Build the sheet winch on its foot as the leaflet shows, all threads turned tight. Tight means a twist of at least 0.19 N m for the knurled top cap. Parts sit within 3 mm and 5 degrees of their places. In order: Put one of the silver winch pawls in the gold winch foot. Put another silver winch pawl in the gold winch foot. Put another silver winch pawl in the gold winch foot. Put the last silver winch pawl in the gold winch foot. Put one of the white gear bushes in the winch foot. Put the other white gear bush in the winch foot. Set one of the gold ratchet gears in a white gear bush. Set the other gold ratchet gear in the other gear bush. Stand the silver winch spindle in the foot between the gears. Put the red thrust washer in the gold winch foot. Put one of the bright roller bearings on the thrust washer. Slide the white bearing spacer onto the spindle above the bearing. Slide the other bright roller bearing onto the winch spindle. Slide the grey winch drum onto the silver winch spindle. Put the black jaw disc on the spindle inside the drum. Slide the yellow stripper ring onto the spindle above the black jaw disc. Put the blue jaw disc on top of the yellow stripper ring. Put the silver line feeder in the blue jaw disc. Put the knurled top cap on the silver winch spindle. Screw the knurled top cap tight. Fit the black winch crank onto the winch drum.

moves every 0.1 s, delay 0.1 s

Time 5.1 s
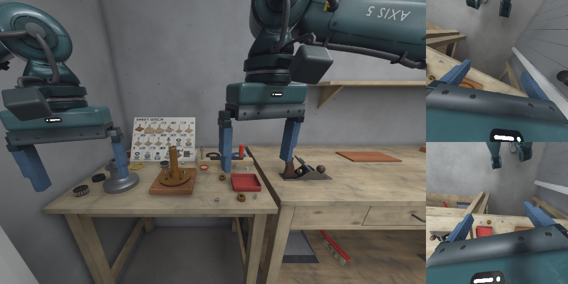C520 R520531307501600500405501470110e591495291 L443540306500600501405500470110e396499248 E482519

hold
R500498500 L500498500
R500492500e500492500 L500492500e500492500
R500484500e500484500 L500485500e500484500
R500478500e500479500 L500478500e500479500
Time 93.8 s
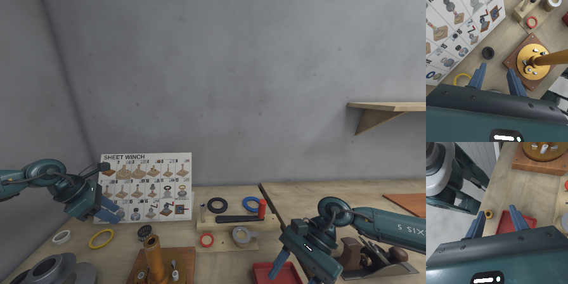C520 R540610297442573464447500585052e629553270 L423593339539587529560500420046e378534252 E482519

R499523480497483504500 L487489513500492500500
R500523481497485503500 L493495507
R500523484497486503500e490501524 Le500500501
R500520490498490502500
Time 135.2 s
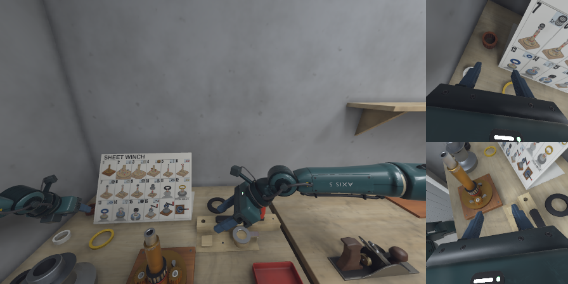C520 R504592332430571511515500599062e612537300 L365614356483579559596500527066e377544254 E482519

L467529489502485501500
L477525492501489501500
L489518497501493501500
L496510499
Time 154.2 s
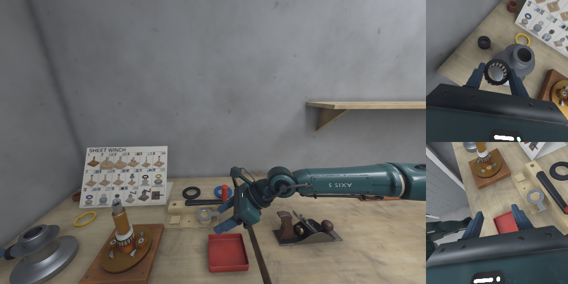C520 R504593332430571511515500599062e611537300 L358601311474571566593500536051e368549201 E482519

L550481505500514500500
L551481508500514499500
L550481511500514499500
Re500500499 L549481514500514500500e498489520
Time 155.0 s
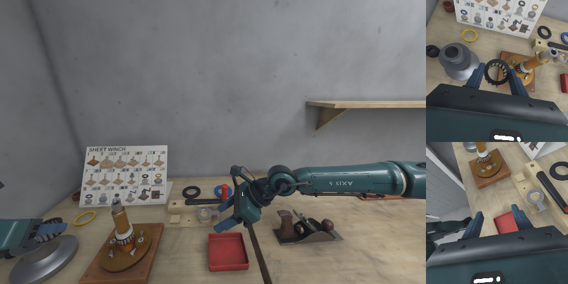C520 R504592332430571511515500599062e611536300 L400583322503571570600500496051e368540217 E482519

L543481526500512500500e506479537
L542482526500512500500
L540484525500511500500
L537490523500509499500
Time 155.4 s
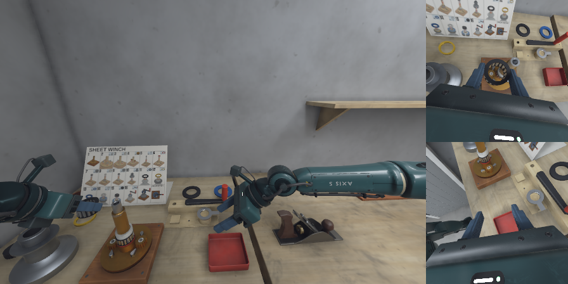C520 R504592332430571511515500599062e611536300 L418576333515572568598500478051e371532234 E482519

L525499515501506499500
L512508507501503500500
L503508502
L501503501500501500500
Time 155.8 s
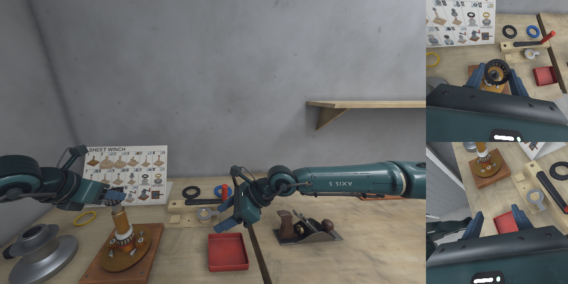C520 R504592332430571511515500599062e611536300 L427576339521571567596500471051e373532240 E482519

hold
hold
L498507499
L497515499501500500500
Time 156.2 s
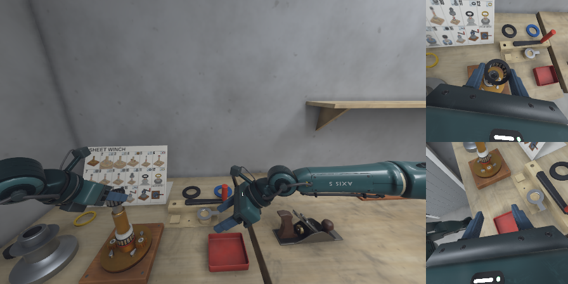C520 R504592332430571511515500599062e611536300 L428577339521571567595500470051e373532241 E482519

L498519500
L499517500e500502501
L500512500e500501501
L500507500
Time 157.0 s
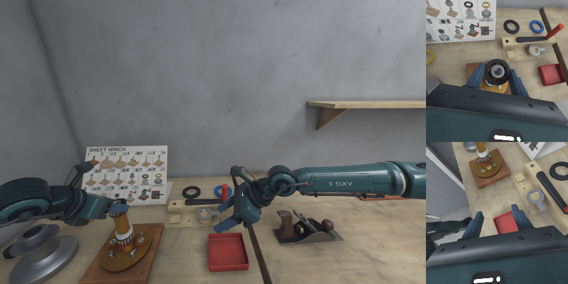C520 R504592332430571511515500599062e611536300 L427587339521571567595500470051e373535241 E482519

L500525501
L499529501
L499529501
L499525501500499500500e501508505
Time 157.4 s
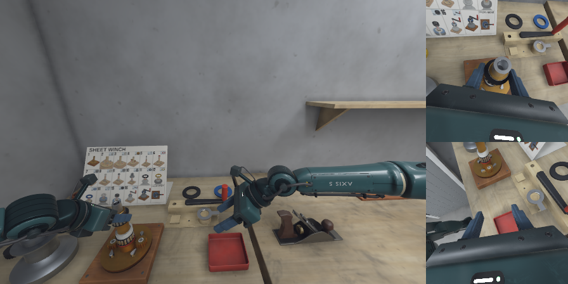C520 R504592332430571511515500599062e611536300 L427599339522571567595500470051e373542243 E482519

L499518501
L499511501
hold
L499502501
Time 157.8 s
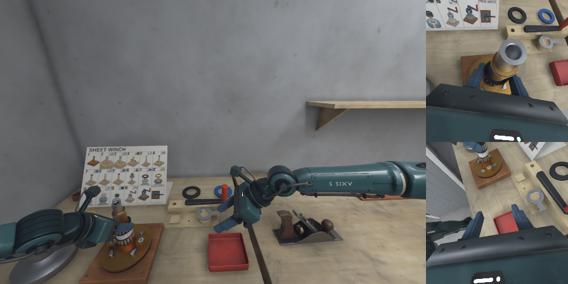C520 R504592332430571511515500599062e611536300 L427605339521571567595500470051e373543244 E482519

hold
hold
L499500501500500501511
hold
hold
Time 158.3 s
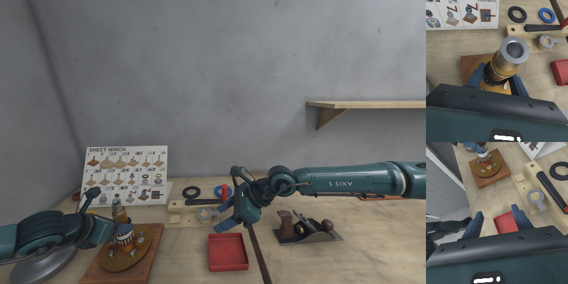C520 R504592332430571511515500599062e611536300 L427606339521571567595500470055e373544244 E482519

hold
hold
hold
L498497493
L495492485
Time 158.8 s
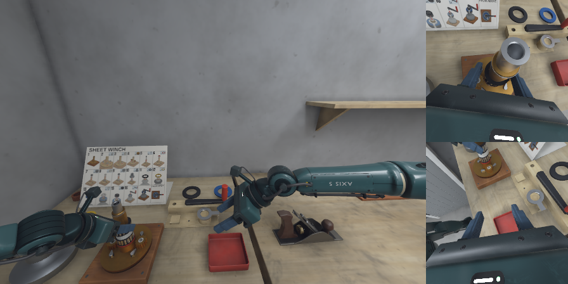C520 R504592332430571511515500599062e611536300 L427606339521571567595501470062e373544245 E482519

L488487476
L479484473499500500500
L465487482498500500500
L454491495496500501507e495495474
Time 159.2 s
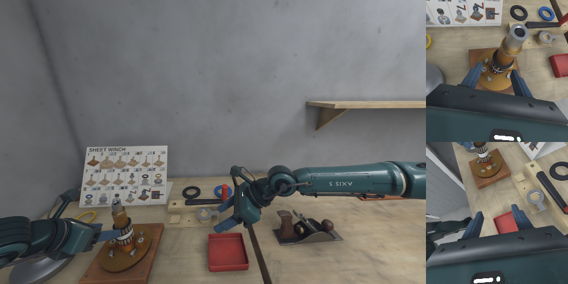C520 R504592332430571511515500599062e611536300 L420600329520572567596501470062e369542233 E482519

L447494502496500501500e498495483
L447495505496501501513
L447495505496501501500
L447495505496500501500
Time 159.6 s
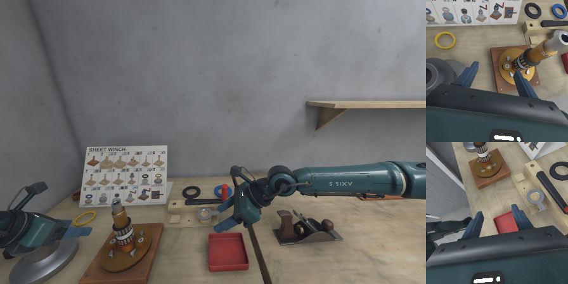C520 R504592332430571511515500599062e611536300 L397597330519576562595500470077e368541224 E482519

L448495505496500501500
L448495505496500501500
L450498505496500501500
L454501505497500502500
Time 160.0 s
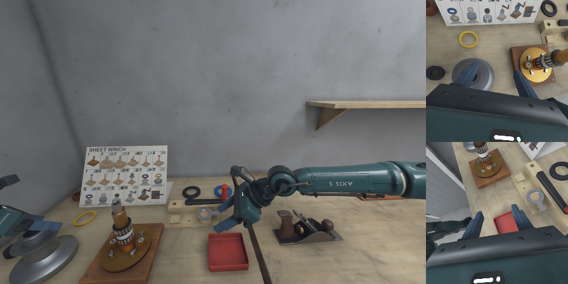C520 R504592332430571511515500599062e611536300 L374595332518580557596499470077e368542225 E482519

L468507504
L482511502499500501500
L492508501
hold
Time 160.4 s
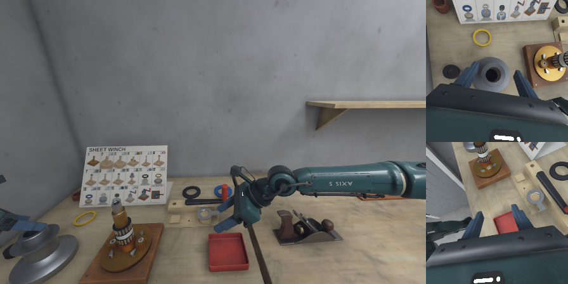C520 R504592332430571511515500599062e611536300 L361599333517582555595500470077e369544230 E482519

hold
hold
L499505498
L498512497e500499499
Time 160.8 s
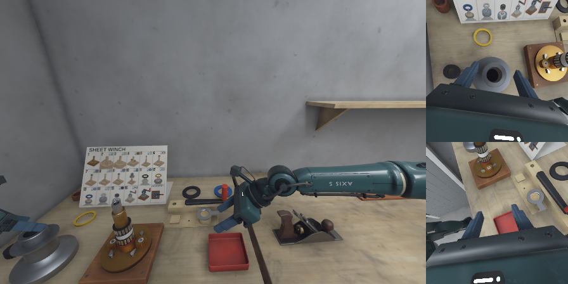C520 R504592332430571511515500599062e611536300 L361599333517582555595500470077e369544230 E482519

L498517498e500502501
L499518500
L500518499
L500513499
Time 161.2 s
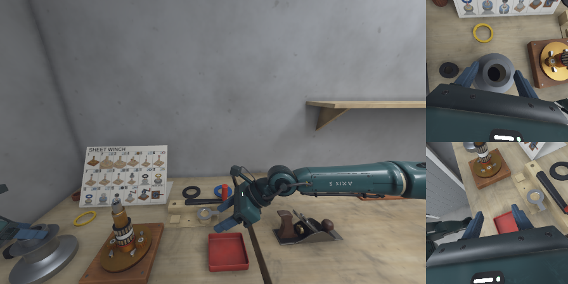C520 R504592332430571511515500599062e611536300 L361606332517582555595500470077e369545230 E482519

L500506500
hold
hold
L500500500500500500460
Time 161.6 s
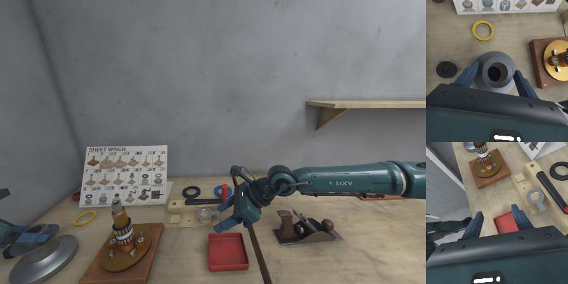C520 R504592332430571511515500599062e611536300 L361609332517582555595500470077e369546231 E482519

L500500500500500500460
L500500500500500500460
L500500500500500500460
L499500500500500500490
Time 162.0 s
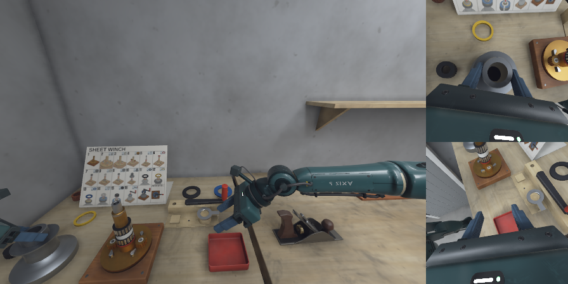C520 R504592332430571511515500599062e611536300 L361608332517582555595500470059e369546231 E482519

L499500500500500500490
L500500500500500500490
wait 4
L500490500
L500479500
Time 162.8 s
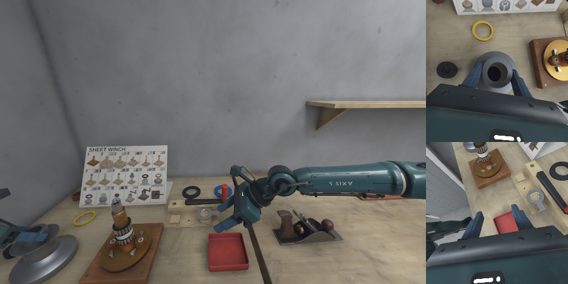C520 R504592332430571511515500599062e611536300 L361608332517582555595501470059e369546230 E482519

L502463501501501499500
L505451501502503500500
L509447500502503500500
L512449500502503500500
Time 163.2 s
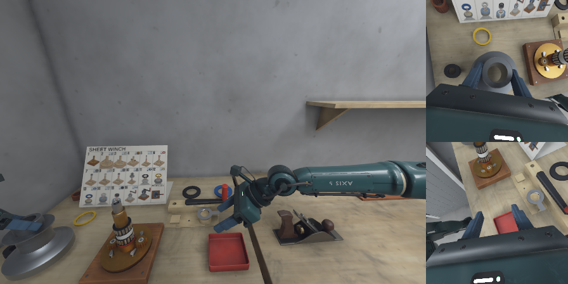C520 R504592332430571511515500599062e612536300 L362595332518583553595500468059e369543229 E482519

L516453501502503500500e501485499
Re501503500 L520456502501503500500e503483500
L525458503501504500500
L528462502501504500500
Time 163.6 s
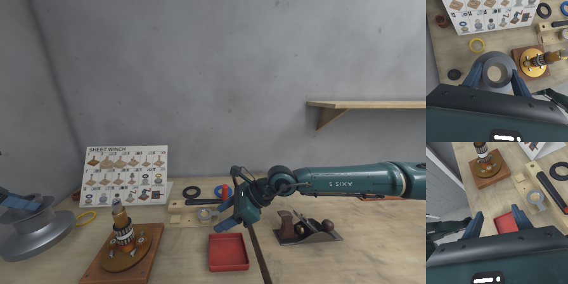C520 R504592332430571511515500599062e612537300 L369576332521582553593500464059e370536229 E482519

L532465502501504500500
L535471502501504499500
L537471503501504500500
L537472503501504500500
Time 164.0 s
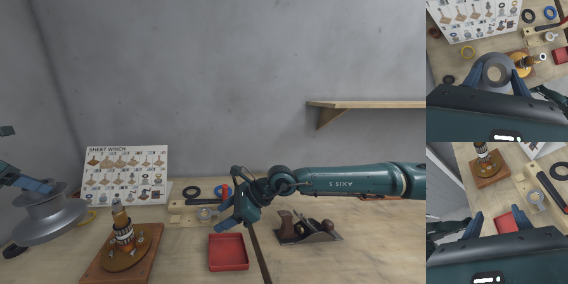C520 R504592332430571511515500599062e612537300 L383564334524582552591500458059e371531231 E482519

L538474503501503500500
L539476502501503500500e506486508
L539476502501504500500e508483509
L539476502501504500500
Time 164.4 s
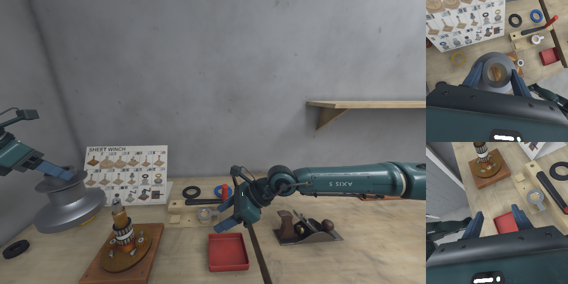C520 R504592332430571511515500599062e612537300 L400554336526582551589500454059e373527235 E482519

L539477503500503500500
L539478503501503500500
L540483503501503500500
L539492502501503500500
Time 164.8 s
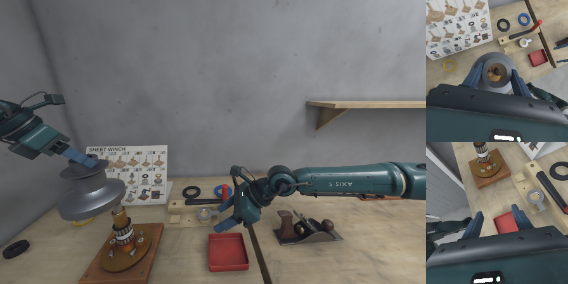C520 R504592332430571511515500599062e612537300 L417546338529582550586501449059e378520240 E482519

L528509502
L514524501500501500500
L503530499e496509500
L499528499e495509498
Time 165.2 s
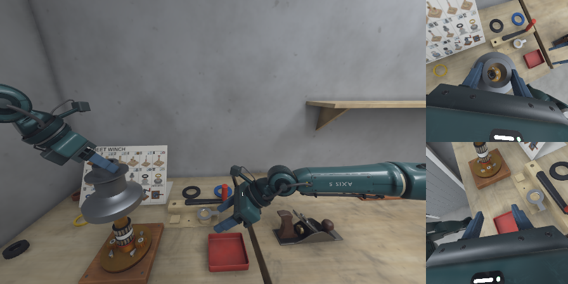C520 R504592332430571511515500599062e612537300 L427555339530582549585501447059e379520245 E482519

L499527498e495509498
L499527498e496509499
L498526499e496510499
L499526499e497509500
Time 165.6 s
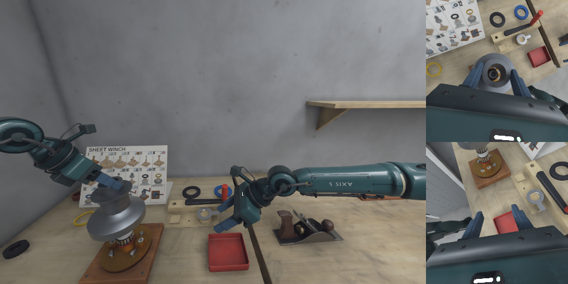C520 R504592332430571511515500599062e612537300 L427566339530582549585501447058e378524244 E482519

L500521499e497508500
L501515498e498506500
L500506498e499503500
L500500498e499501499
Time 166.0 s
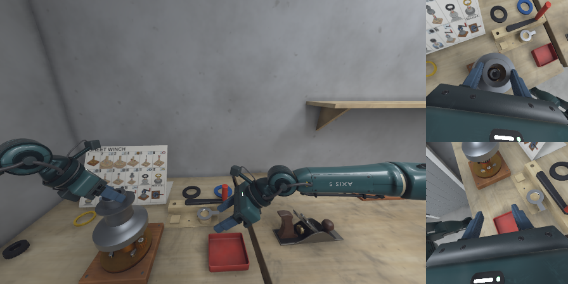C520 R504592332430571511515500599062e612537300 L427576339530582549585501447058e377527245 E482519

Le500499499
hold
hold
hold
hold
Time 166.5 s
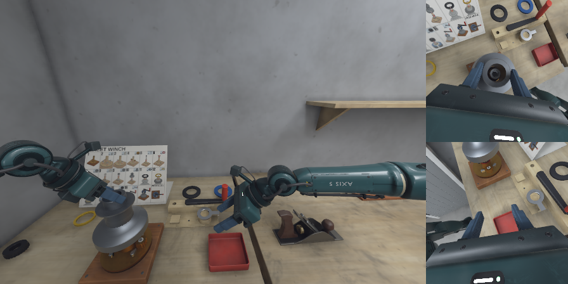C520 R504592332430571511515500599062e612537300 L427576339530582549585501447058e377528245 E482519

L500497499
L500499498500500500500
L500502498
L500504498
L500504499500500499500
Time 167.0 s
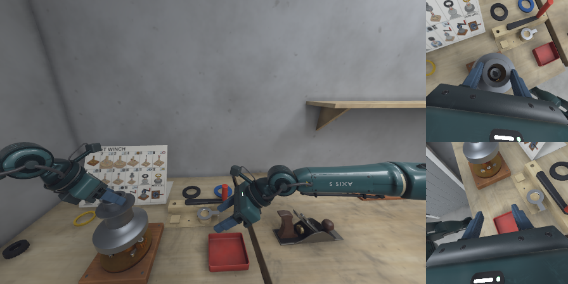C520 R504592332430571511515500599062e612537300 L427579339530582548585501447058e377528245 E482519

L500504499
L500505499
L500507498
L500513498
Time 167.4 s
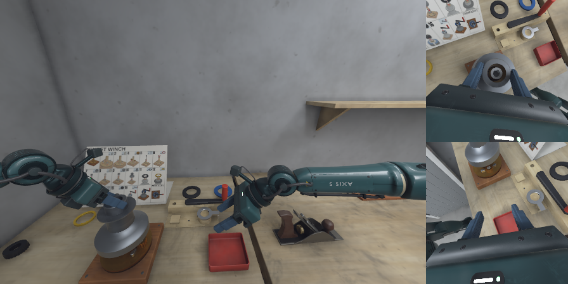C520 R504592332430571511515500599062e612537300 L427582339531582548585500447058e376529246 E482519

L500517499
L500519499
L500517499e501504504
L501511498
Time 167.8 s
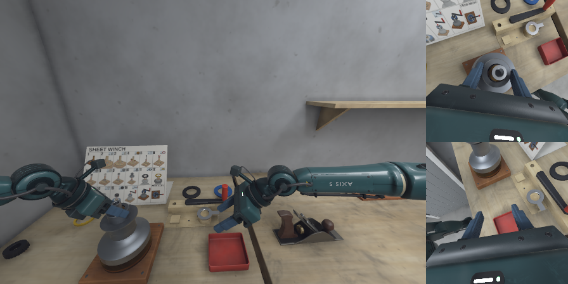C520 R504592332430571511515500599062e612537300 L427591339531582548585500447058e376533246 E482519

L500505499
L500500499
hold
hold
L501500499500500500511
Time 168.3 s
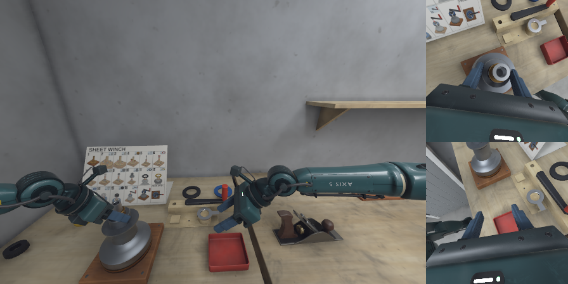C520 R504592332430571511515500599062e612537300 L427594339530582548585500447058e376534247 E482519

hold
hold
hold
hold
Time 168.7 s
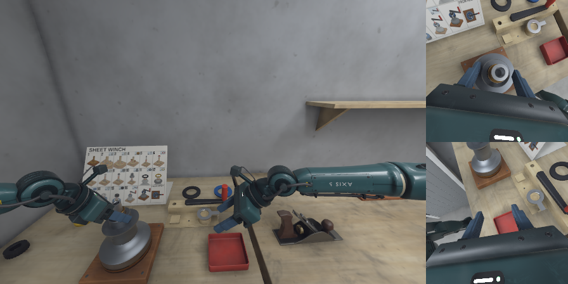C520 R504592332430571511515500599062e611537300 L427594339530582549585500447069e376534247 E482519

hold
hold
hold
hold
L498492498
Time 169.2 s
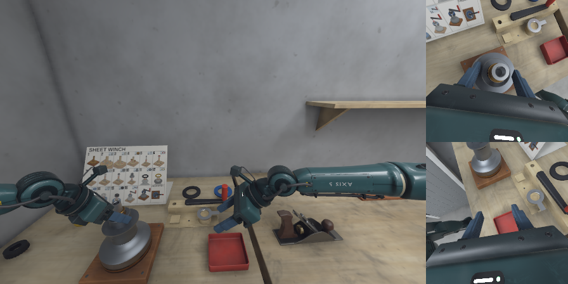C520 R504592332430571511515500599062e612537300 L427594339531582548585500447069e376534247 E482519

L496483495
L489475492
L479474490
L464483491
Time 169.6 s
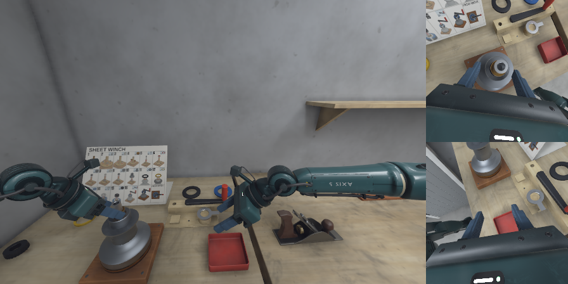C520 R504592332430571511515500599062e611537300 L422585336530582548585500447069e374532241 E482519

L454497496
L454505512e498507498
L462507529e505504518
L475507541e511505532
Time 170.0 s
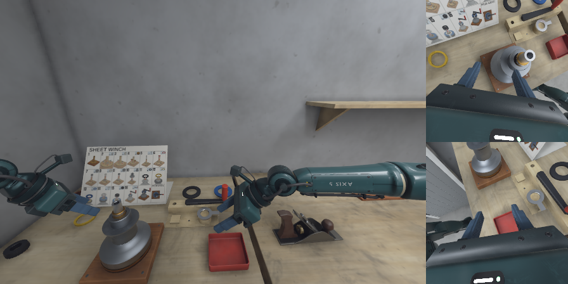C520 R504592332430571511515500599062e612537300 L403586340530582548585500447069e373535240 E482519

L485506544e516505539
L492504535e515504532
L496502525e512503522
L499501512
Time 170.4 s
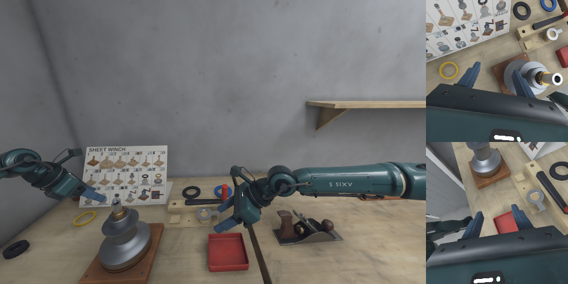C520 R504592332430571511515500599062e612537300 L398588354530583547585500447069e377537252 E482519

L500500504
hold
hold
B501501500
B507505500
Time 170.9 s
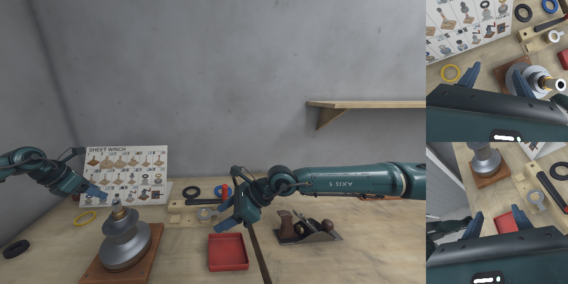C520 R504592332430571511515500599062e611537300 L398588356530583548585500447069e379537255 E482519

B517513500
L499502501500500499500 B527521500
B532526500
B532526499
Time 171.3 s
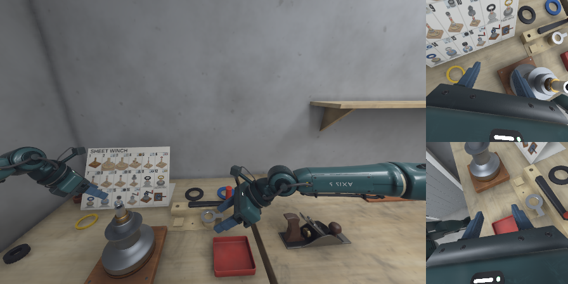C520 R504592332430571511515500599062e611537300 L398587356530582548585500447069e379537255 E482519

B527521499
B516513500
hold
hold
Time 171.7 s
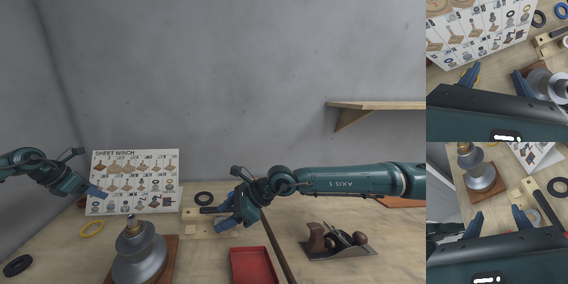C520 R504592332431571510515500599062e612537299 L399588356531582548585499447069e380537254 E482520

hold
hold
hold
L499500500
